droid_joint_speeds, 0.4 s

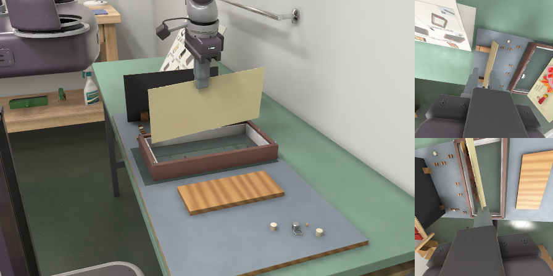R joints -7 14 46 104 41 17 -37, 370 -106 227, 3 20 -98, 10 -98 -19, 0. L joints 8 18 48 71 1 42 -8, 477 249 275, 1 0 -100, 1 -100 0, 26. Torso joints 828. Base. Camera 83 -976 524, 30 85 -44, 94 -33 0

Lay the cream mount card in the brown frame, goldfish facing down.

[-0.52, 0.57, -0.94, 0.50, -2.35, -0.21, 2.68, 1.00, 0.00, -0.01, 0.00, 0.01, 0.00, 0.00, 0.00, 0.72, 0.000, 0.000, 0.000, 0.000]
